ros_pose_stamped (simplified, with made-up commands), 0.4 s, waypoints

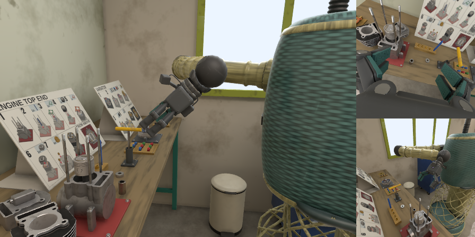R 500 183 237, 70 22 -68, 31 -95 1, 112. Base. Camera 164 753 422, 39 -89 -24, -92 -40 2
pose: {position: {x: 0.4999, y: 0.1828, z: 0.2373}, orientation: {x: -0.904, y: -0.145, z: -0.397, w: 0.060}}
gripper: {position: 0.1119}
base: {forward: 0.0000, left: 0.0000, turn_left: 0.000}

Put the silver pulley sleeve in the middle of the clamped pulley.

pose: {position: {x: 0.5235, y: 0.1904, z: 0.2384}, orientation: {x: -0.904, y: -0.145, z: -0.397, w: 0.061}}
gripper: {position: 0.0719}
